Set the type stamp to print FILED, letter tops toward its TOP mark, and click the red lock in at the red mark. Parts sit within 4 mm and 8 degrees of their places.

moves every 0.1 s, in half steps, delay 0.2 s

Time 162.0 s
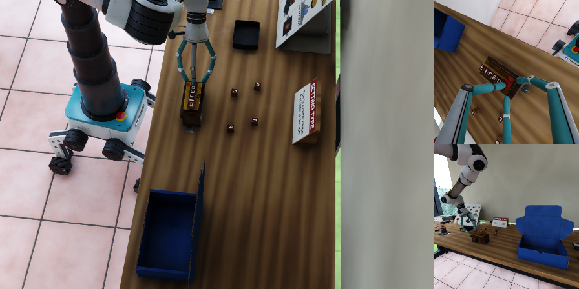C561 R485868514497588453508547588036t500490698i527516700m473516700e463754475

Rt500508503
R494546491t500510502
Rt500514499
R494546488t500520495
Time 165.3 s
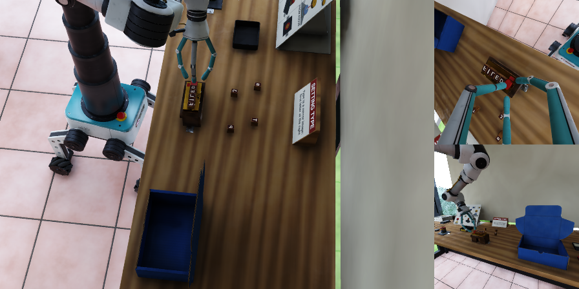C561 R485865514496590456508544590033t500493700i527515700m473516700e462751472

Rt500525489
Rt500524488i493496500
Rt500523486
Rt500522485
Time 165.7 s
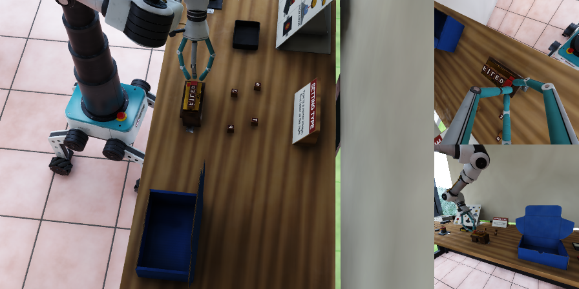C561 R485865514496590456508544590025t500514691i518511700m481511700e462751472

Rt500520484
Rt500518483
Rt500512485
Rt500508487
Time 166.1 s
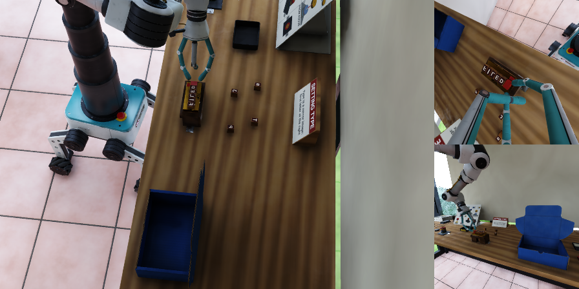C561 R485865514496590456508544590042t500542671i517510700m482510700e461751472

Rt500504492
hold
hold
R497492500504512495500e491494486
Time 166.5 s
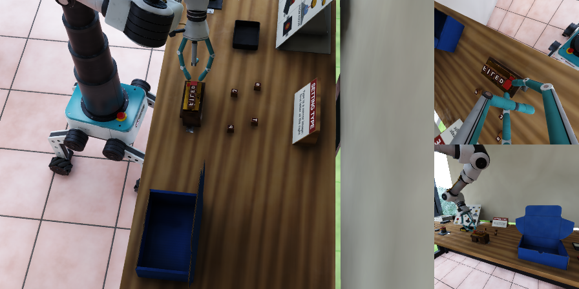C561 R485865514496590456508544590050t500553655i517510700m482510700e461751472

R498486499511526488500e480492470
R499482494517542480500
R497484490522554477500
R497488490528564476500
R495492489531570475500
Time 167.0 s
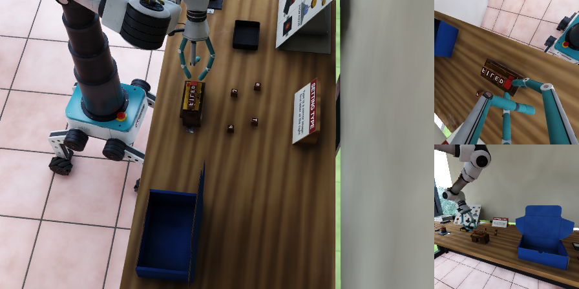C561 R485864514496592461521539590050t500553654i517510700m482510700e459750468

R497494490531574478500
R495498489532574484500e425516430
R499500492529570487500
R499504492527562490500
